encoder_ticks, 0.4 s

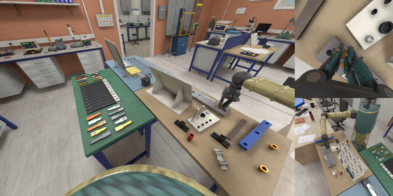R joints 97 53 81 93 95 87 50, 801 -338 86, -1 0 -100, 17 98 0, 11. Torso joints 607. Base. Camera 130 26 614, 72 24 -65, 32 -95 0
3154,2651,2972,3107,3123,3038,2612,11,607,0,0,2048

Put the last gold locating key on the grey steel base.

3132,2510,2983,2947,3126,3031,2765,0,607,0,0,2048
